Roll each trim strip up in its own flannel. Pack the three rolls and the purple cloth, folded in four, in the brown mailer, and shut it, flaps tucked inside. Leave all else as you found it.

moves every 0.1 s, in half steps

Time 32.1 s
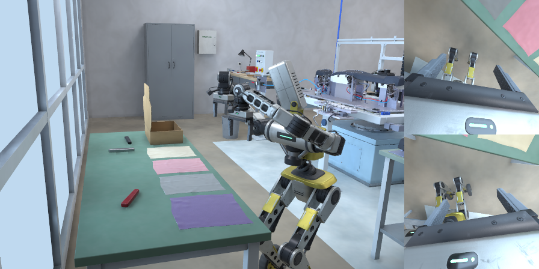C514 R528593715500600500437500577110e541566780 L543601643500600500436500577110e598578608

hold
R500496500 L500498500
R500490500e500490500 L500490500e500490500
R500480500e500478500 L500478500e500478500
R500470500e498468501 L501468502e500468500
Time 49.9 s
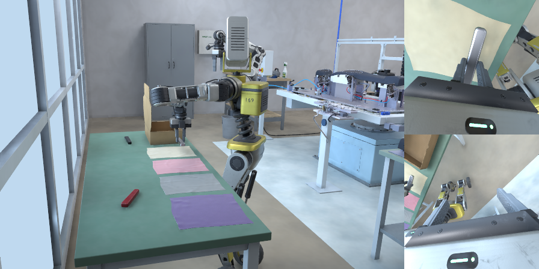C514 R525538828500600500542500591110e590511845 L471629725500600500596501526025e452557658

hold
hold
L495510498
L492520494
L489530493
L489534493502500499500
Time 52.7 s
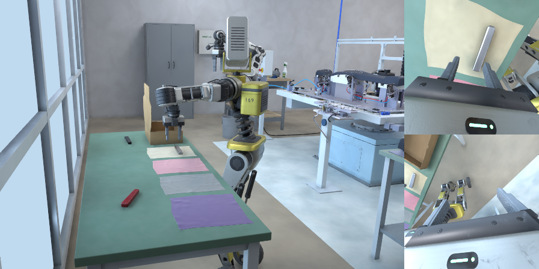C514 R525538828500600500542500591110e590511845 L460623717498600507595500530055e459555645

L419472456515492506500
L413478456514492504500
L413484462515492506500
L412492473515494507500
L415498487517496507500
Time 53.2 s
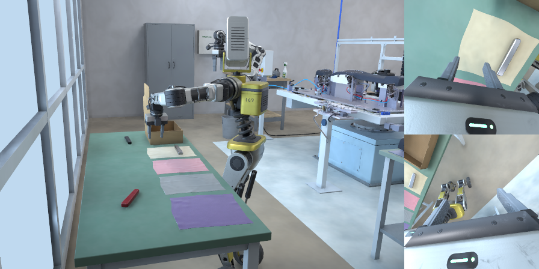C514 R525538828500600500542500591110e590511845 L436619708492597521593500536055e470554631

L410502503519498506500
L405504518519500506500e477498520
L405504532518500509500e465498533
L411504543518500511500e464500538
L426506551520500508500e466510541
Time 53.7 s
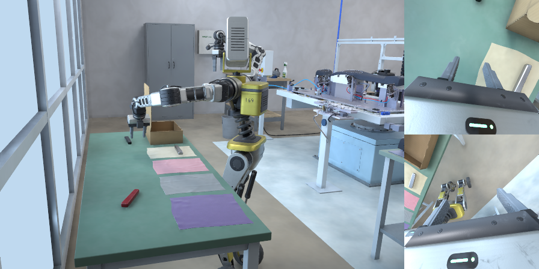C514 R525538828500600500542500591110e590511845 L412620715486591538593500536055e464554638

L441506556520500508500
L458510561515500507500
L466510569513500506500
L471512576512500504500
L472514579513498506500
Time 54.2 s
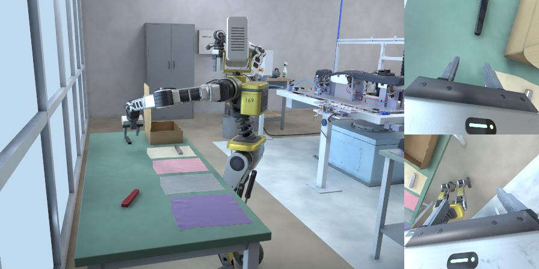C514 R525538828500600500542500591110e590511845 L401623733481585550593500536055e456558649

L472516584513498506500
L472516586512500504500e472516567
L479514575510500503500
L485508556508500504500
L493504528
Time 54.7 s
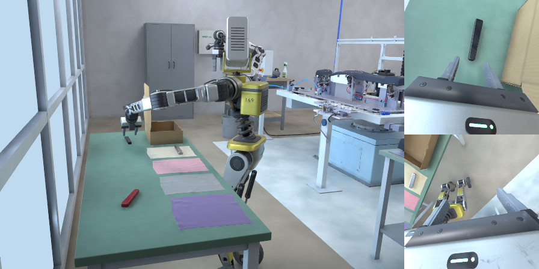C514 R525538828500600500542500591110e590511845 L395626751478579557593500536055e450563665

L496502508
L498500501
hold
L499500503500500500491
L497506516
L492516532
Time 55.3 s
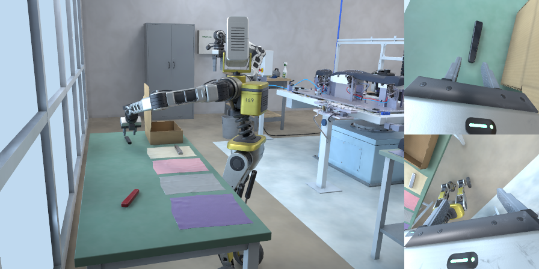C514 R525538828500600500542500591110e590511845 L394627753478579557593500536046e449564667

L487524549
L485528556501502502500
L486530551
L489528542
L491524530
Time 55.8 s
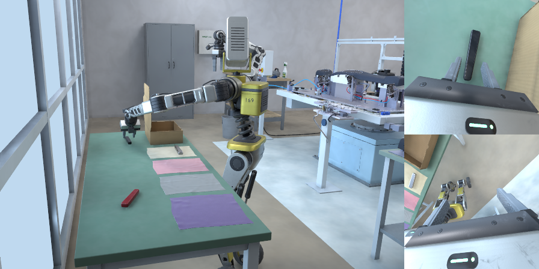C514 R525538828500600500542500591110e590511845 L391634766478579558594500535046e448570682

L494522521500502500500
L494520515
L495518510
L498514505
L499508503
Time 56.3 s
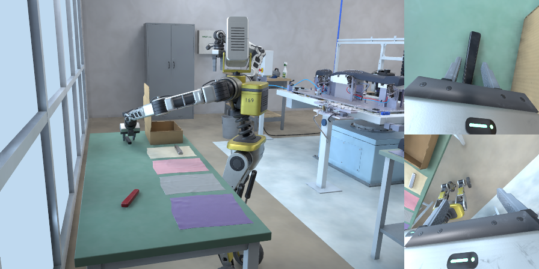C514 R525538828500600500542500591110e590511845 L390639770479579558594500534046e449574688

L498504501
hold
hold
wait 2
L500500500500500500460
L500500500500500500460
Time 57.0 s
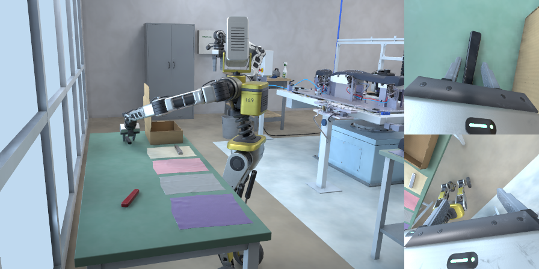C514 R525538828500600500542500591110e590511845 L389640770479579558594500534042e449574689

L500500500500500500460
L500500500500500500490
L500500500500500500490
L500500500500500500490
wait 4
L503482490
L508464480500498500500
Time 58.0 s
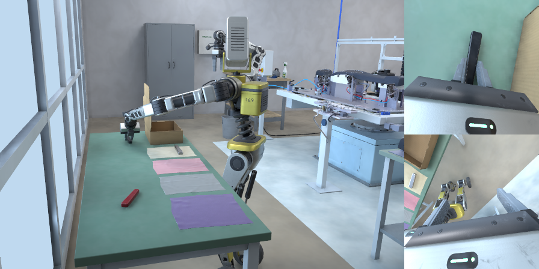C514 R525538828500600500542500591110e590511845 L390637769478579558594500535024e449573687

L511452464e490456446
L518456454e495458436
L520464440
L525474430
L526478421
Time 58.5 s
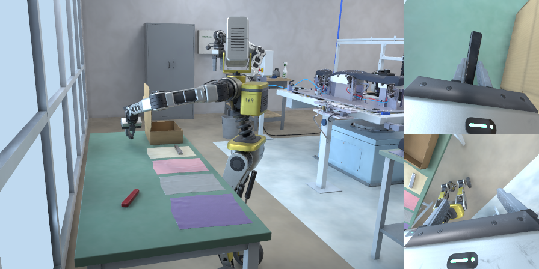C514 R525538828500600500542500591110e590511845 L395627754478579558594500535024e449564669

L528482416
L530486414
L533488411
L533490411
L534494414
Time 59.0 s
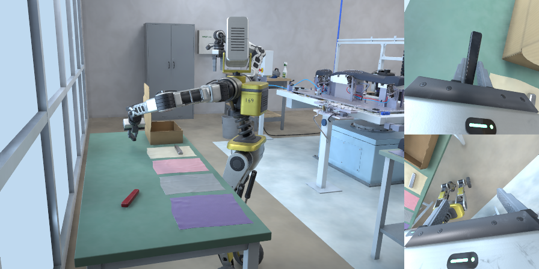C514 R525538828500600500542500591110e590511845 L404624730478579558594500535024e458561646

L534498421e544486438
L535500424500502500500
L541498429498504501500
L551500432499506498500
L556500436
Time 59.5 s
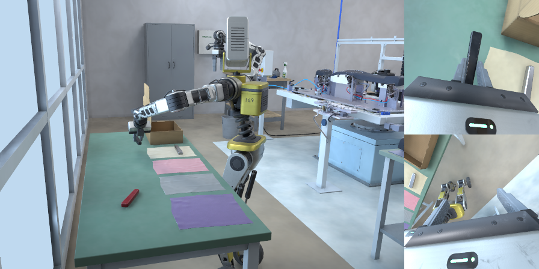C514 R525538828500600500542500591110e590511845 L415624710480579558595500533024e472558630

L561502439500504500500
L567500441500506500500
L571500442
L574500445500504500500
L575500447500506500500
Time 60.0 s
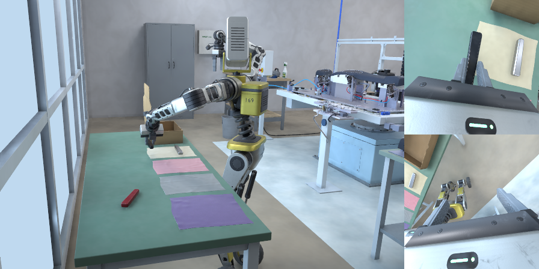C514 R525538828500600500542500591110e590511845 L434624694482579559596501529024e492553618

L572500450e581486470
L570502451499504498500
L570502451
L572506450
L572508452
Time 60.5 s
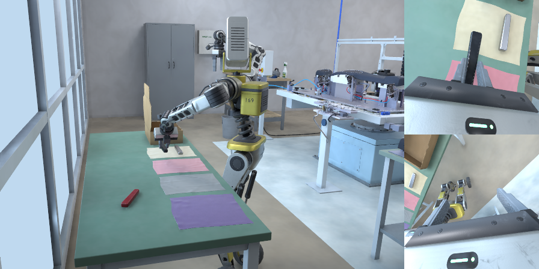C514 R525538828500600500542500591110e590511845 L454624681483579559596500527024e514549612

L574510456
L574512458
L575514459
L577516459
L574516462
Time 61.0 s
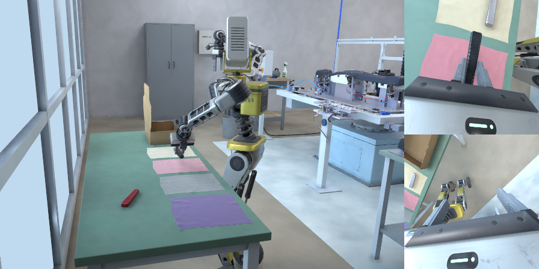C514 R525538828500600500542500591110e590511845 L474628669483579559596500527024e537544614

L562514470
L544510481
L524506490
hold
hold
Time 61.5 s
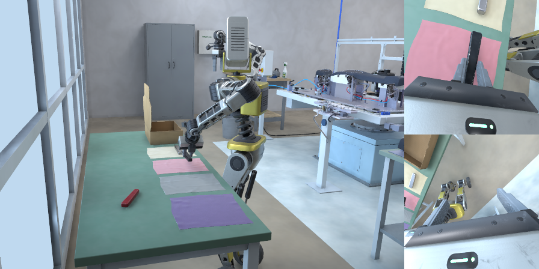C514 R525538828500600500542500591110e590511845 L482630666484579559596500527024e547543618

hold
L501508502e486494496
L503518501e481494494
L504526501e472496493
L504530501
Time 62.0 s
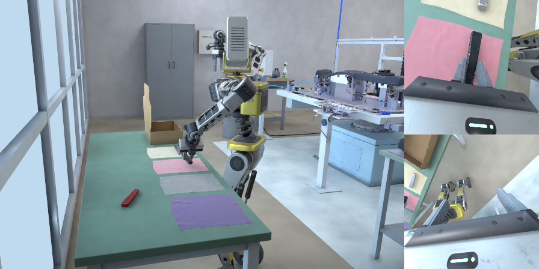C514 R525538828500600500542500591110e590511845 L483634666484579559596500527024e543542616

L505526502
L503520501
L500514500
L500512500
hold
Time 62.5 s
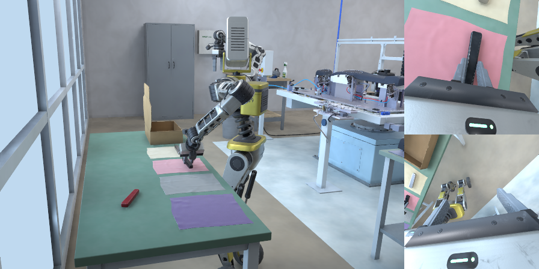C514 R525538828500600500542500591110e590511845 L483639666484579559596500527024e540545615

L502504499
hold
L500500500
hold
hold
L500500500500500500526
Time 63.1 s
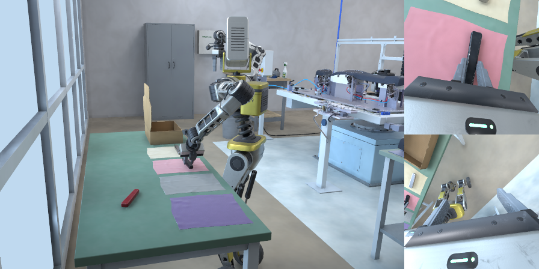C514 R525538828500600500542500591110e590511845 L484639666484579559596500527025e540545615

hold
hold
hold
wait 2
L504478488490502497500
L510456473481502494500
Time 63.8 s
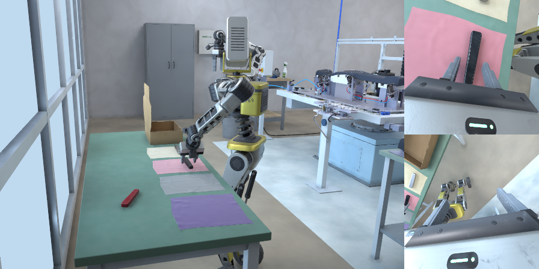C514 R525538828500600500542500591110e590511845 L484636664485582555597500526050e540542616

L512448466478500493500
L510452469481500494500
L506470481489500498500
L502490493496500499500
hold
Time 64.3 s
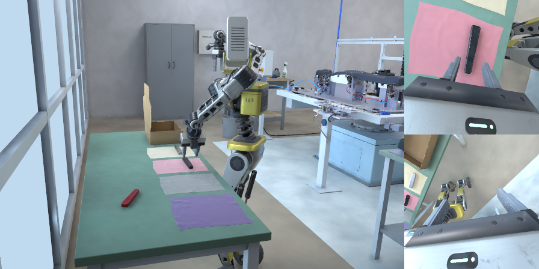C514 R525538828500600500542500591110e590511845 L486628659488588545597500526050e543530620

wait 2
L498500501
B499500501
R497500499 L498500501 B499500503
R497500499 B500500504
R496500499500498500500 L499500503500502500500 B500500504
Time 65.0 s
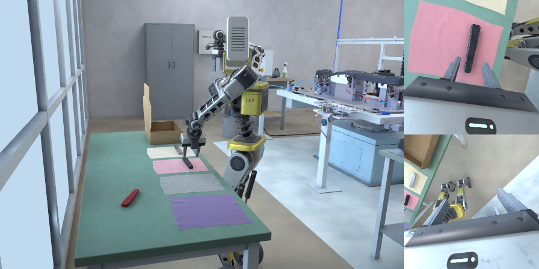C514 R524538828500600500541500591110e589511845 L486628659488588545596500527050e544530619

L496500506 B500500505
R497500499 L496500506500502500500 B500500507
L495500504500502500500 B500500508
R497500499 L493500504500504500500 B500500508
R497500499 L492500507 B500500509
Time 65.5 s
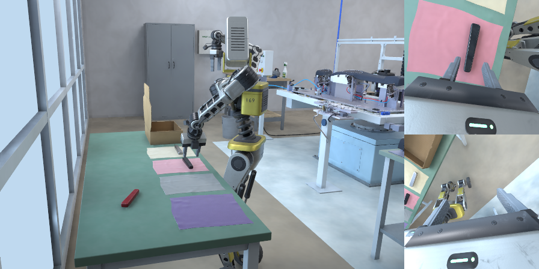C514 R521538827500600500538500593110e585510845 L487628658488588545596500527050e544531618

R497500499500498500500 L492500509500502500500 B500500510
R497500499 L492500509500504500500 B500500511
R497500499 L491500510 B500500512
R496500499 L489500510500504500500 B500500513
R496500499 L487500511500506500500 B500500514
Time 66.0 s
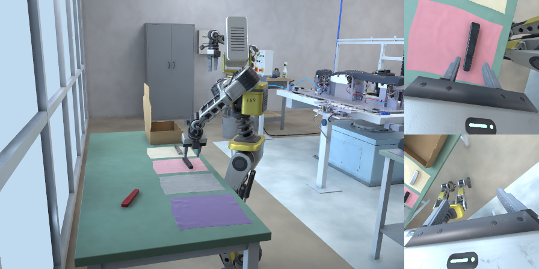C514 R516538825500600500533500595110e580510846 L488628658487588545596499528050e546531616

R497500499500498500500 L487500511500506500500 B500500515
R497500499 L487500513500506500500 B500500515
R497500499 L486500513500506500500 B500500516
R497500499 L484500514500506500500 B500500517
R497500499 L484500514500506500500 B500500518
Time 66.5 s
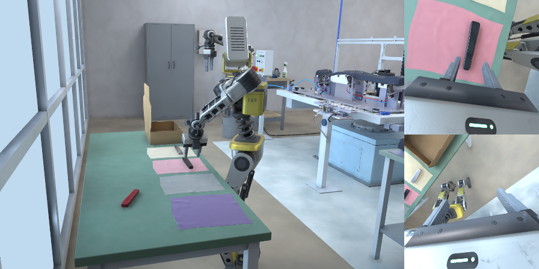C514 R509538822500600500526500597110e573509847 L488628657487588545596499528050e547533613

L484500516500506500500 B500500518
R499500498 L482500517500506500500 B500500519
R497500499500498500500 L481500519500508500500 B500500520
R497500499 L481500517500508500500 B500500520
L479500518500508500500 B500500521
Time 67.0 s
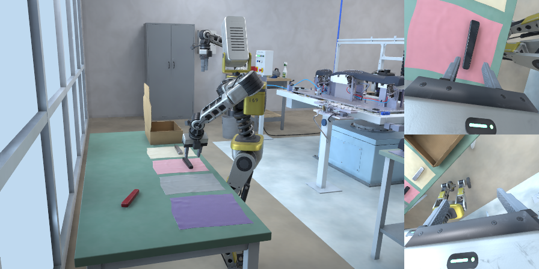C514 R502538818500600500518500598110e564509848 L489628657487588545596499529050e548535610

R499500498 L479500518501508502500 B500500522
R497500499 L479500520500508500500 B500500522
L477500520500508500500 B500500522
L477502520500508500500 B500500523
L477500520500508500500 B500500523
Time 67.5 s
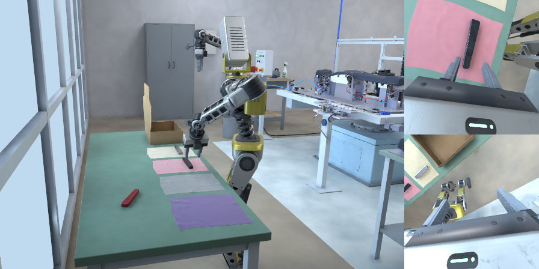C514 R495538813500600500509500600110e554508848 L489628656487588545596499530050e550539607

R499500498 L478500522500508500500 B500500524
R499500498500498500500 L476500523500510500500 B500500524
R497500499 L476500521500510500500 B500500524
L474500522501510502500 B500500524
L476500523500510500500 B500500525
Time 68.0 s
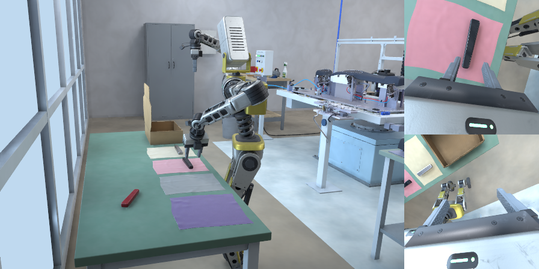C514 R487538807500600500499500600110e543508847 L489628656486588545596500529050e553544604

L476500523500508500500 B500500525
R499500498 L474500524500508500500 B500500525
L474500522500510500500 B500500525
L474500522500510500500 B500500526
L474500524500510500500 B500500526
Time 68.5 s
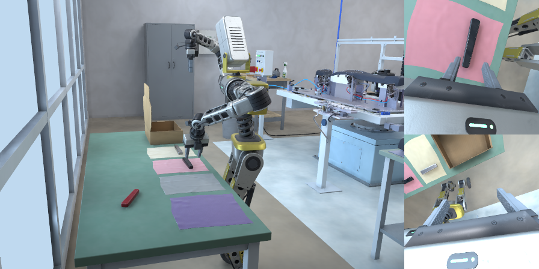C514 R480538800500600500490500599110e532508845 L489628656486588545595499530050e555549602

L475498526500510500500 B500500525
L474500524501510502500 B500500525
L474500522501510502500 B500500525
L474500524500510500500 B500500525
L474500524500510500500 B500500525
